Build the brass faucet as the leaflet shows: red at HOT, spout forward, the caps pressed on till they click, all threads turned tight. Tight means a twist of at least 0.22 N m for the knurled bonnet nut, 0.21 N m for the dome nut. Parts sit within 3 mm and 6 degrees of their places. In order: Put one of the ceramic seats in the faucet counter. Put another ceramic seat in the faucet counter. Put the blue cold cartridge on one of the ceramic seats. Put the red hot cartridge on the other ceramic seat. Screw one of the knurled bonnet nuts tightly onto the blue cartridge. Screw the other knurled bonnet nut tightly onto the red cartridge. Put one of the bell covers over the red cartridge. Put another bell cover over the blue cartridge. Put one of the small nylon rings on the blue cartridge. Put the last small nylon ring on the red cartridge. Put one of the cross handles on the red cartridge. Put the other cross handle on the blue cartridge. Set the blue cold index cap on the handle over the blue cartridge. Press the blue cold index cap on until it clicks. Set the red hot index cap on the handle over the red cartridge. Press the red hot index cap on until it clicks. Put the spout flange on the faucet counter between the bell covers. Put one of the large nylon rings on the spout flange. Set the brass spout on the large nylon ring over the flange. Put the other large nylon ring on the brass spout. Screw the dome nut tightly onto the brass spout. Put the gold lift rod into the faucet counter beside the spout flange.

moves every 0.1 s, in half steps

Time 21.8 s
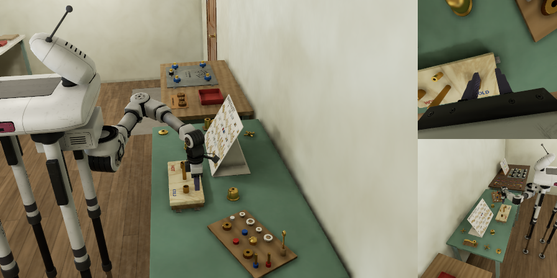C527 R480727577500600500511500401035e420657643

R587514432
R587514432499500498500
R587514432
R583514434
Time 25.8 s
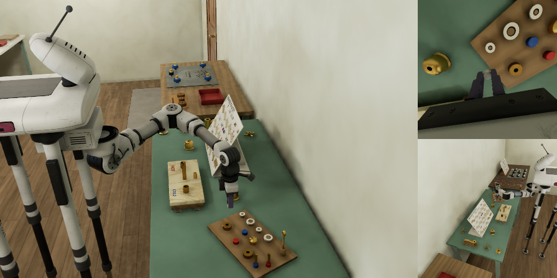C527 R511734559500600500512500401018e451662626

R466476602498496501500
R463486604
R463488604501498502500
R459490602501498502500
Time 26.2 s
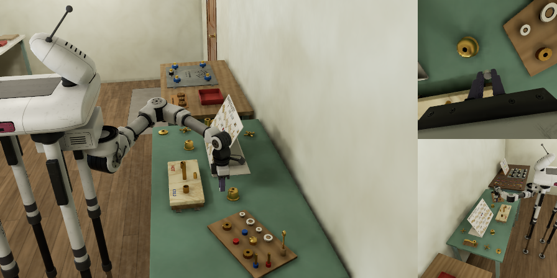C527 R503730581500600499514499401018e433660638

R455492603
R448492600500498500500
R443492596500496500500
R440492591
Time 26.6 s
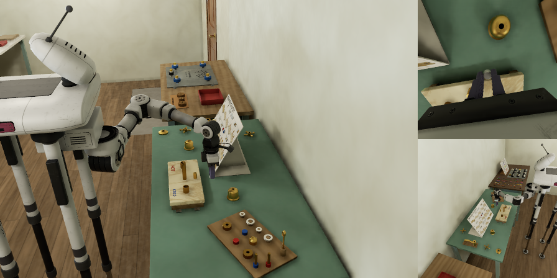C527 R494729600500600499515499401018e413659645

R436494589501498502500
R428494585501498502500
R423496581
R421496580500496500500
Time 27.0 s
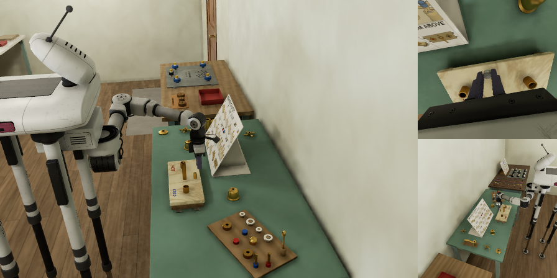C527 R477727621500600499517499401018e391658648

R422496577
R428498568
R437500559501498502500
R458510542
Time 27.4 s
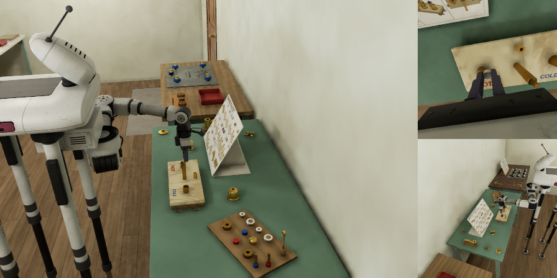C527 R462727636500600499519499402018e372659645

R477518523
R491514509
hold
hold
hold
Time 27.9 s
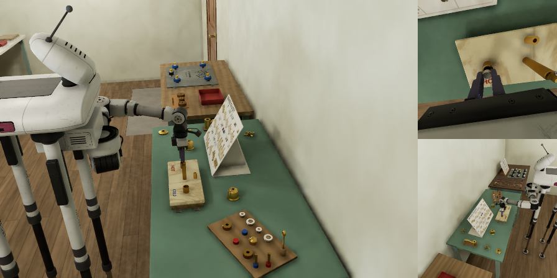C527 R459729639500600500519500402018e370660645

hold
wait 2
R504504499
R507508500500500497500
R504512499
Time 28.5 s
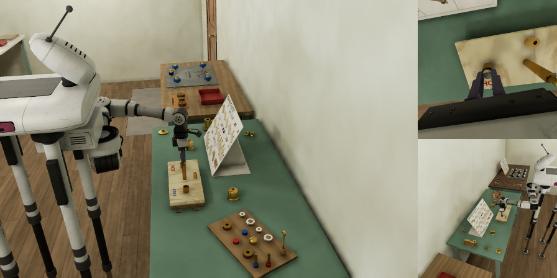C527 R460730639501600500519500402018e370661645

R500512500
R500512500
R500510500
R500506500
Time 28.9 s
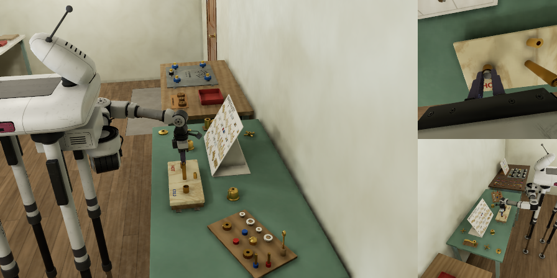C527 R460733639501600500519500402018e370662645

hold
hold
R500500500500500500513
hold
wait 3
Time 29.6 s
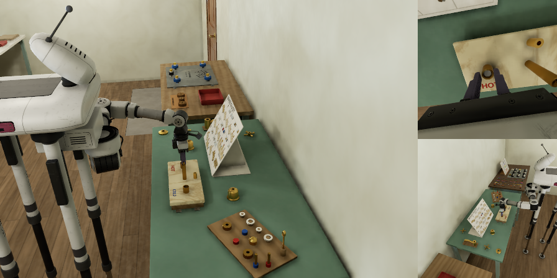C527 R460733639501600500519500402029e370662645

hold
hold
hold
R509476491500500500495
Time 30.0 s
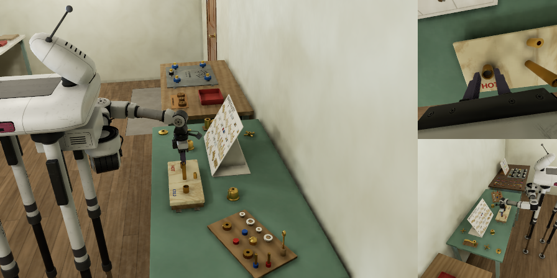C527 R460732639501600500519500402031e370662645

R521454481
R544460459
R568478440500502500500
R580492429
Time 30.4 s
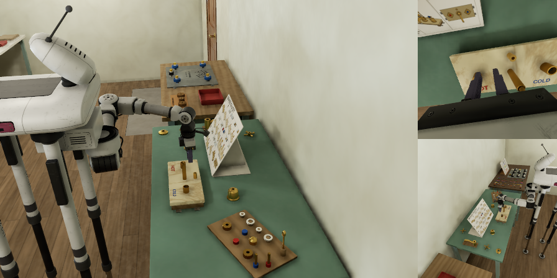C527 R469725631501600500519500402026e380658647

R581498428
R580498426
R580498426500502500500
R580498426
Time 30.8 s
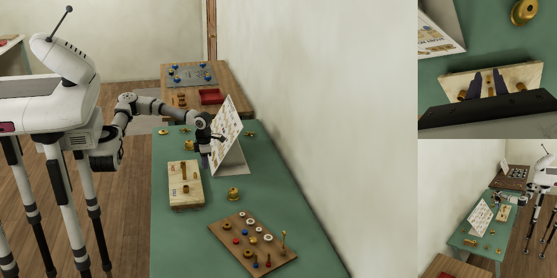C527 R486725615501600500518500402026e402657647

R578500426
R572500422500502497500
R570498419
R565498415500502500500
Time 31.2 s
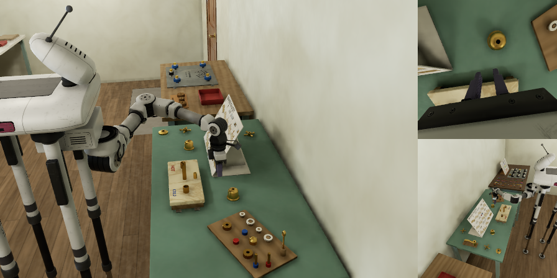C527 R504724596501600500517500401026e423657642

R560500411
R555500408499502498500
R550498404
R544498403
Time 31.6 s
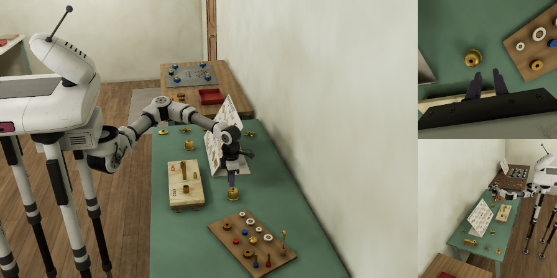C527 R515724576501600500515500401026e441657633

R540500401500502500500
R536500399
R530498396
R524498395
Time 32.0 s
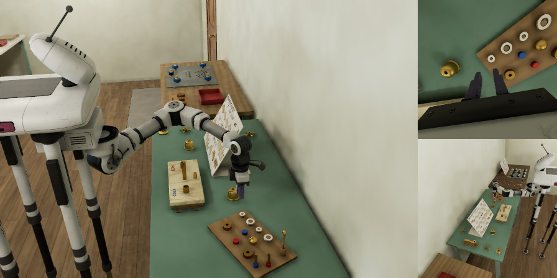C527 R522724554500600500515500401026e457658620

R521500395499502498500
R518500394
R516500394500502500500
R513500393
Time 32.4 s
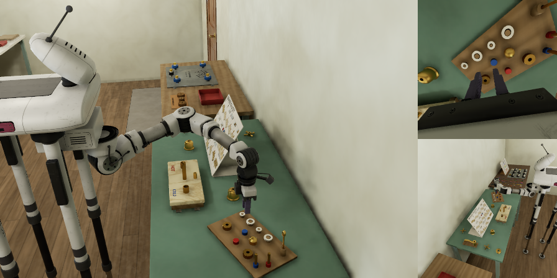C527 R526724531500600500513500401026e469658604

R513500393499502498500
R511500394499502498500
R511500394
R510500393500502500500
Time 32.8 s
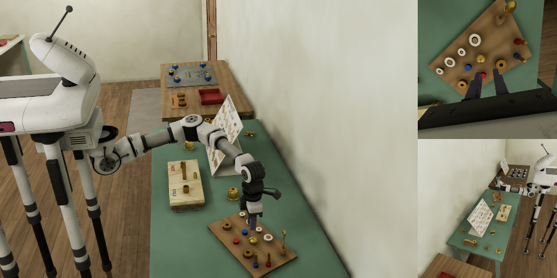C527 R528724508500600500512500401026e477660586

R511500394
R511500404
R509504418499502498500
R506512447
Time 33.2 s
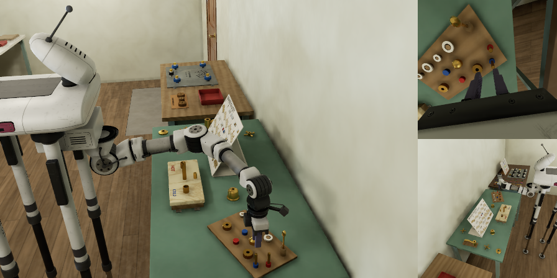C527 R530725489500600500511500401026e481662566

R503518473
R501514492
R499504496
hold
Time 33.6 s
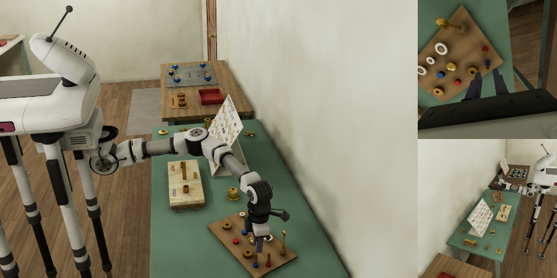C527 R530727487501600500511500401026e482663563

hold
hold
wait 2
R498526501
R496552501
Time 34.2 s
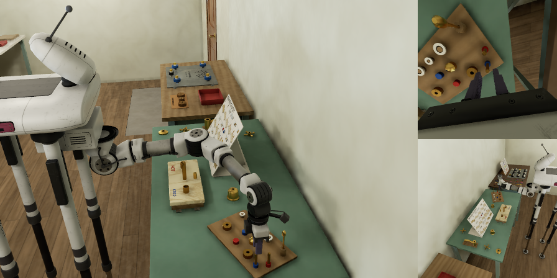C527 R530731487501600500511499401026e482664563

R496562501
R497558502
R498544501
R498530501
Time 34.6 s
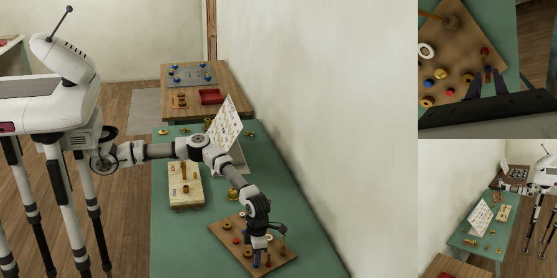C527 R529741487501600500511499401026e482670564

hold
R500504500
hold
R500500500500500500474
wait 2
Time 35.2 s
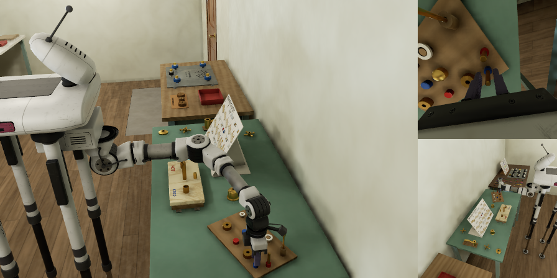C527 R529742487501600499511499401026e482671564

hold
hold
hold
hold
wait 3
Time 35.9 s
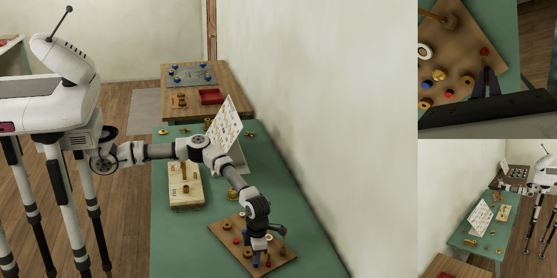C527 R529742487501600499511499401009e482671564

R496474508
R487448519
R468448549
R452466578
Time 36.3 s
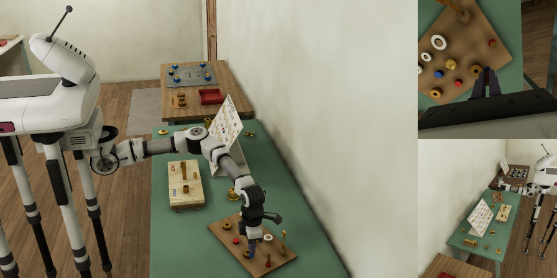C527 R525734494501600499511499401009e481666570

R445480592
R442488595
R439490594
R439488594
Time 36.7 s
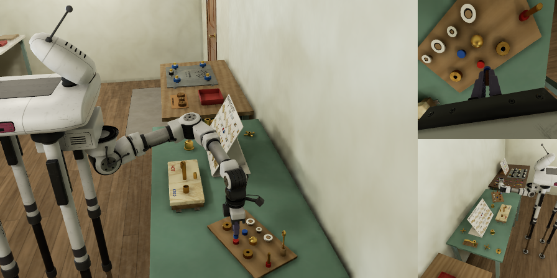C527 R512731514501600499511499401009e475661593

R441488593
R440490596
R440490596
R439488594
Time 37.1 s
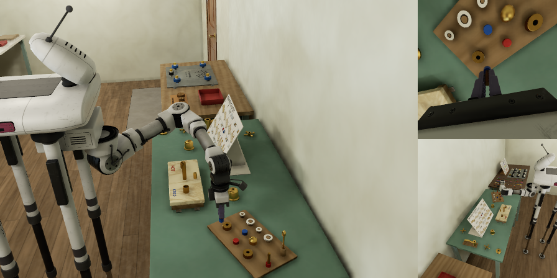C527 R501729532501600499511499401009e462657613

R439490594
R440490596
R442490595
R441490593
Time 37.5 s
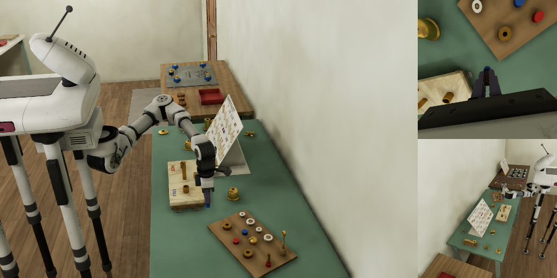C527 R487726554501600499511499401009e444655630

R441488593
R439488594500500503500
R439488594
R441490593501500502500
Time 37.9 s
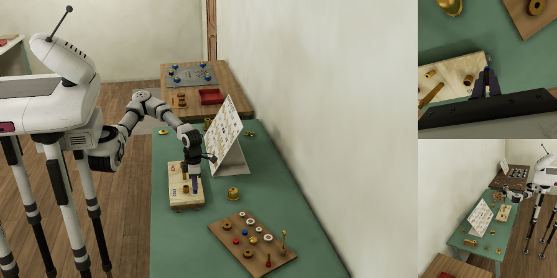C527 R474723575501600499511499401009e419654643

R447492584
R453496572
R468506549
R485514528
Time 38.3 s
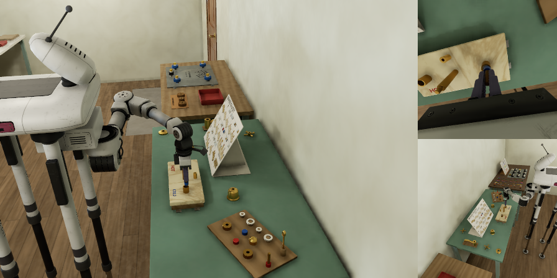C527 R466723587501600499511499401009e398655647

R495514511
hold
hold
hold
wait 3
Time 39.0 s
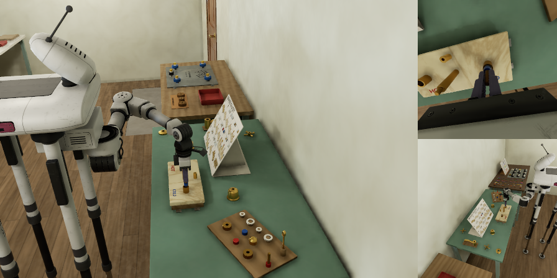C527 R465725589500600499511499401009e396656647

R499504498
R496510498
R499512498
R500512500
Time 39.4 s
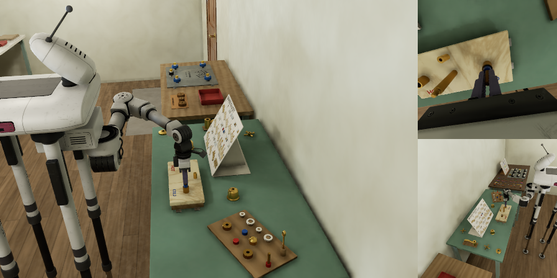C527 R465727588500600499511499401009e397657647

R500514500
R500514500
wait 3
R500500500500500500513
hold
hold
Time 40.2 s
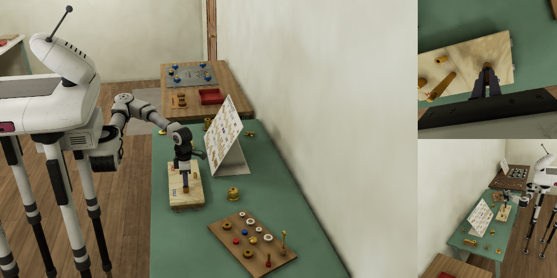C527 R465729588500600499511499401009e397658647

hold
hold
hold
hold
hold
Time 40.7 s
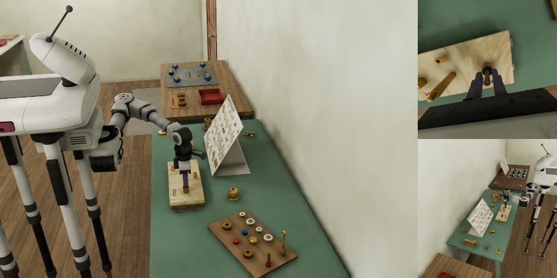C527 R465729588500600499511499401022e397658647

R500470500
R502440496500500500504
R516428477
R534438454
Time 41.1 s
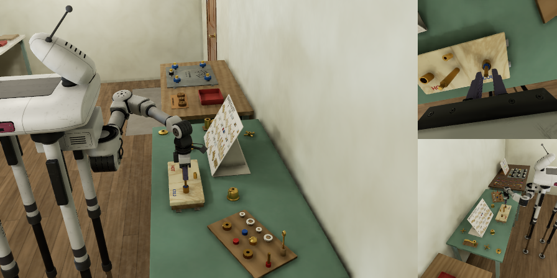C527 R466719586501600499511499401022e398653646

R553466433
R565494418
R567508411
R569510410
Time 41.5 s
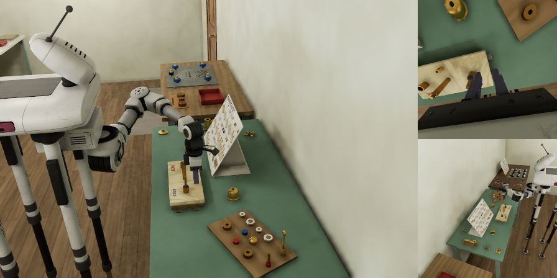C527 R479715570500600500511500401026e422649640

R567510411
R567508411
R567508411
R567510411
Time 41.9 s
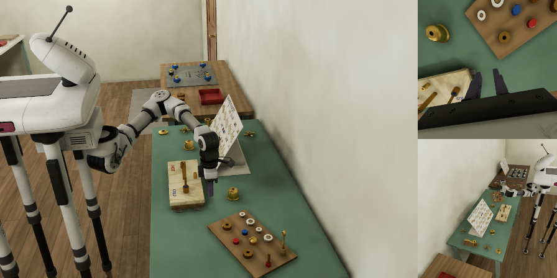C527 R493717551499600500511500401026e445649627

R567510411499500498500
R567510411
R567510411
R567510411
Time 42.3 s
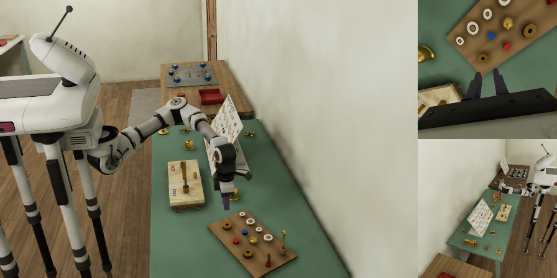C527 R507719532499600499511500401026e463652610

R568508413
R568508413
R567510411
R567510411
